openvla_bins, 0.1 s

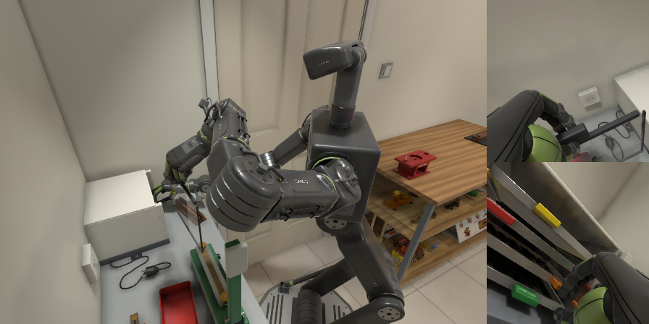R -378 166 1175, -75 63 22, -64 -59 -50, 14, tips 15 30 124, 23 57 124, 6 62 124, -10 40 66, -21 39 60. L -172 41 731, -21 73 65, 85 -20 49, 7, tips 15 -37 124, 23 -59 125, 5 -58 125, -10 -43 56, -22 -42 51. Base. Camera 814, -1 -86 -51

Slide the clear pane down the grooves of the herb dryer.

128 128 128 128 128 128 51 128 128 128 129 129 128 129 128 128 128 128 128 128 128 128 128 128 128 128 128 128 0 128 128 128 128 128 128 128 128 128 128 128 128 128 128 128 128 128 128
